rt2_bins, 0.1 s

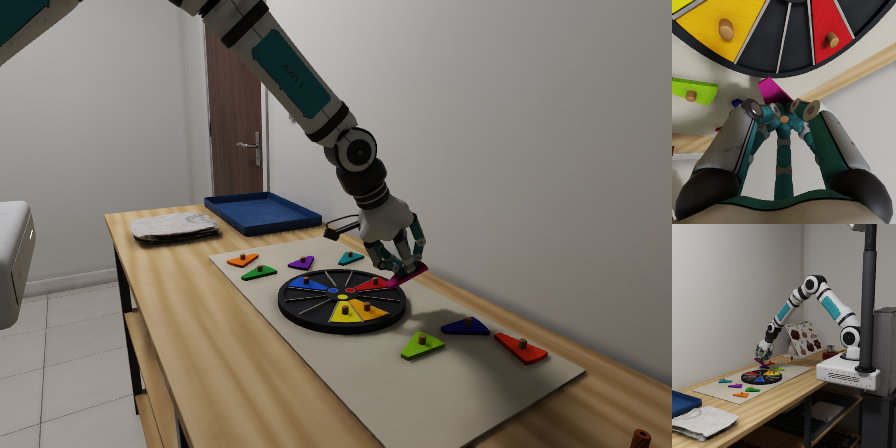R 740 -89 103, 50 -5 -86, 87 2 50, 8, tips 0 -12 146, 12 -4 147, 7 9 147, -7 9 146, -11 -4 147. Base. Camera 244 -625 386, 52 81 -28, 85 -53 3

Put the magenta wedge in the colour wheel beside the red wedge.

0 128 147 126 123 137 146 255 128 128 128 128 128 128 128 128 128 128 128 128 128 128 128 128 128 128
